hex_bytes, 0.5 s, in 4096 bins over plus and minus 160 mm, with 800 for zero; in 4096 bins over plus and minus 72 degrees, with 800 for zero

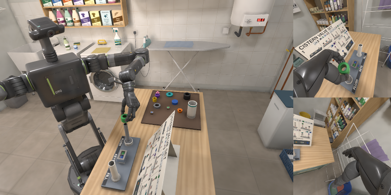R -463 335 314, 0 100 0, 59 0 -81, 96, tips 15 -12 123, 21 106 124, 4 106 125, -13 107 122, -28 104 102. L -148 581 662, -35 90 -26, -59 0 81, 37, tips 15 -19 124, 24 -71 125, 6 -71 125, -10 -43 56, -22 -42 51. Base. Camera 1654, -3 57 82, 100 6 0

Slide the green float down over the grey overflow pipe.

8037FB7FD80080080000080080080080080080080080080080080080080080080080780385B7FA80580BC58800800800800800800800800800800800800800800800800800800
